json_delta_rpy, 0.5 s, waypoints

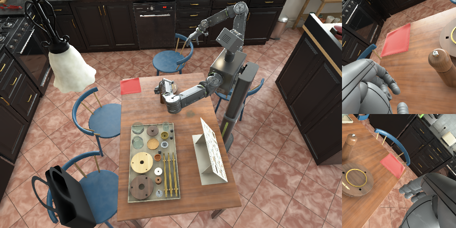R 462 -259 393, 0 0 -100, 71 71 0, 81, tips 13 -10 103, 18 89 104, 3 90 105, -11 90 102, -24 88 86. L 456 271 237, -11 2 -99, -98 14 11, 7, tips 15 -25 90, 15 -53 91, 5 -37 62, -8 -34 56, -18 -33 50. Base. Camera -218 1164 1516, 31 -49 -81, -84 -54 0

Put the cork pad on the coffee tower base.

{"right": {"position": {"x": 0.0, "y": 0.3, "z": 0.0}}, "left": {"position": {"x": -42.4, "y": 173.4, "z": -104.7}, "rotation": {"roll": 0.6, "pitch": 3.0, "yaw": -3.7}, "thumb": {"thumb_x": 0.0, "thumb_y": 0.2, "thumb_z": 0.1}, "index": {"index_x": 0.2, "index_y": -0.5, "index_z": -0.2}, "middle": {"middle_x": -0.1, "middle_y": 0.0, "middle_z": -0.6}, "ring": {"ring_x": 0.0, "ring_y": 0.1, "ring_z": 0.0}, "little": {"little_x": 0.1, "little_y": -0.1, "little_z": 0.0}}, "base": {"forward": 0.0, "left": -0.2, "turn_left": 0.0}}
